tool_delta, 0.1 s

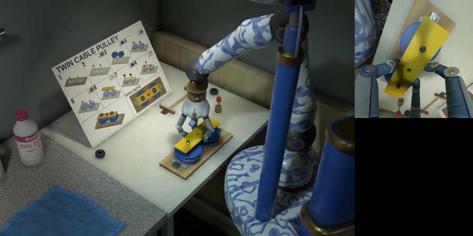R 58 1056 1230, -1 100 2, -78 -2 63, 50, tips 0 -41 147, 22 19 144, -21 19 144. Base. Camera 1130, 0 63 78, 100 0 0

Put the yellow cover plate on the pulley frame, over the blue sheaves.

R500500502500500500485t500518496i494490497m506490497
